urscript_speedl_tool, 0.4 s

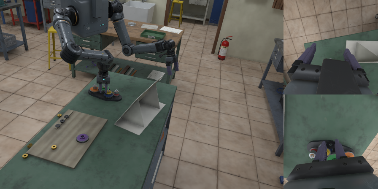R -206 920 1459, -1 100 0, -99 -1 -12, 28. L 312 804 1622, 27 94 -21, -61 0 -79, 94. Base. Camera 1031, 4 54 84, 100 -8 0

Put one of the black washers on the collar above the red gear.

speedl(in_tool([-0.116, -0.176, 0.001, 0.00, 0.00, 0.00]), a=5) # right
rq_move(254) # right
speedl(in_tool([0.000, 0.000, 0.000, 0.00, 0.00, 0.00]), a=5) # left
rq_move(0) # left
set_base([0.000, 0.000, 0.000])
